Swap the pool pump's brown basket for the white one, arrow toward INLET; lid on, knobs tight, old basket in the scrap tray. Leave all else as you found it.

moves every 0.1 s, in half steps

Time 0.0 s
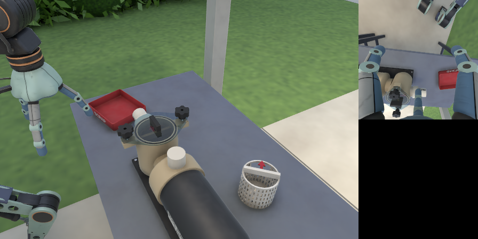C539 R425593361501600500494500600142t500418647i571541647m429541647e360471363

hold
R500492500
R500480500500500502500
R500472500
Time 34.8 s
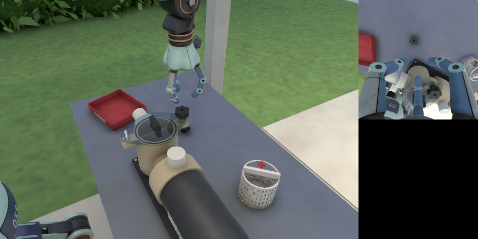C539 R500598401502600499539499408049t500468646i528516646m472516646e436493361

R497436430502602502500
R496450425502598502500
R496468425502590500500
R497484430500580502500
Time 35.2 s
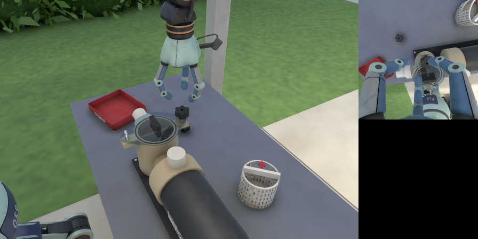C539 R499589385501600501470501405049t500468646i528516646m472516646e430484351

R498506454500560502500
R501522478498542502500
R500518492498522500500
hold
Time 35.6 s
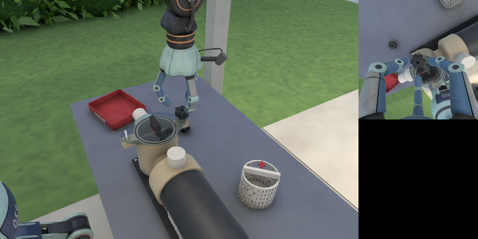C539 R499592380501600500445500416049t500468646i528516646m472516646e430484349

R500500500500500500500
hold
R502504502
R502514502
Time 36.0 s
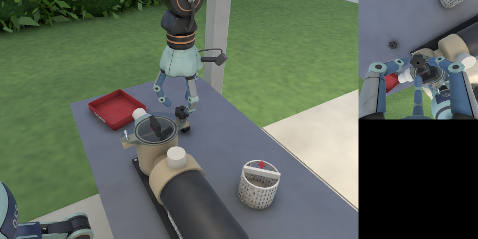C539 R499592380500600500446500416049t500468646i528516646m472516646e430484349

R503526503
R502528500
R500524500
R500514500
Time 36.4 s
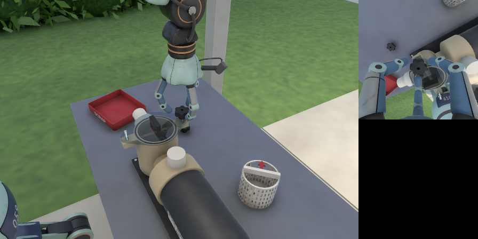C539 R499598380500600500446500416049t500468646i528516646m472516646e433486350

R500506500
hold
hold
Rt500505500i495497500m504498500
Rt500511500i490494500m510495500
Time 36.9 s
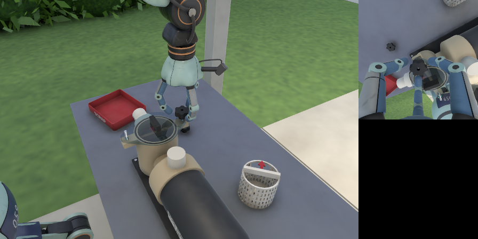C539 R499598380500600500446500416047t500468646i527516646m472516646e433486350

R500498500500494502500t500511500i490494500
R500498500500482502500t500511500i491495500m510494500
R500500500500444500500t500502499i495497498m504498498
R498500500502404500500t500514492i480488488m518489489
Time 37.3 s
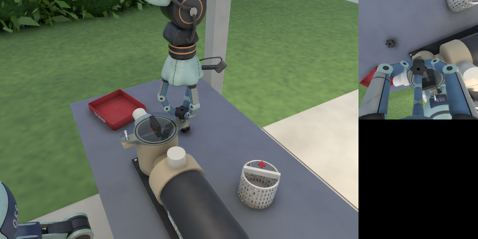C539 R499598380500600500464500407029t500478647i520512647m480511647e433486351

R498502500502384500500t500526484i467480474m532482476
R500500500500380500500t500533478i460477464m539478467
R498498500500380500500i462478466
R498498500502382500500m538479468
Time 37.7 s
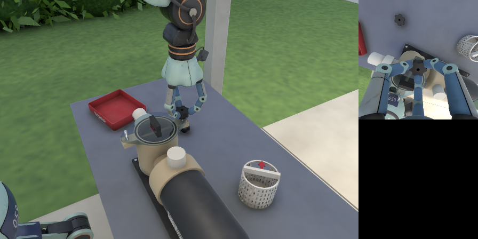C539 R499598380500600500549500413025t500480645i518510645m481511645e433486351

R498498498502380500500t500531480
R500496498502382500500
R500496498500382500500
R500498498500382500500
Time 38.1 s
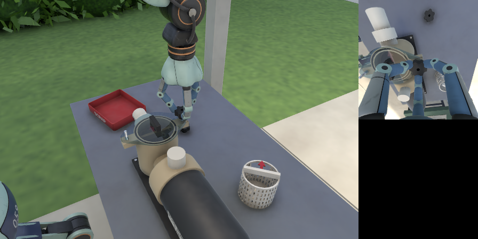C539 R499598380500600500599500484025t500480645i518509645m482511645e433486351

R500496498502382500500
R500496498502382502500
R502496498500382500500
R502496498500380500500
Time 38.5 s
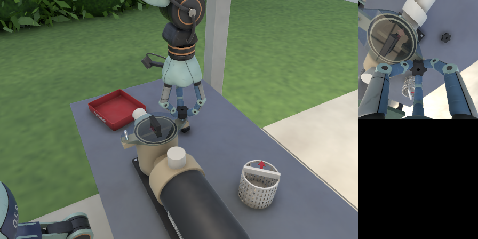C539 R499598380500600500574500567025t500480645i518509645m482511645e433486351

R502496498502382500500
R502496500502382500500
R502496500500382500500
R502496500500382500500
